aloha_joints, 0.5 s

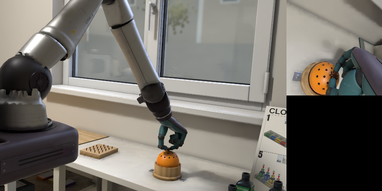R joints 4 43 -10 106 -36 1 49, 563 -105 89, -9 3 -100, 92 -38 -10, 7, tips 18 31 107, 18 61 108, 6 44 64, -10 41 58, -21 41 52. Torso joints 691. Base. Camera -366 -612 410, 82 56 -12, 56 -82 5
[0.061, 0.746, -0.172, 1.854, -0.635, 0.013, 0.864, 0.07, 0.018, 0.031, 0.107, 0.018, 0.061, 0.108, 0.006, 0.044, 0.064, -0.010, 0.041, 0.058, -0.021, 0.041, 0.052, 0.691, 0.000, 0.000, 0.000]

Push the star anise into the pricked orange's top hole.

[0.181, 0.766, -0.029, 1.798, -0.656, 0.127, 0.822, 0.00, 0.018, 0.033, 0.104, 0.019, 0.056, 0.106, 0.006, 0.044, 0.064, -0.010, 0.041, 0.058, -0.021, 0.041, 0.052, 0.691, 0.000, 0.000, 0.000]
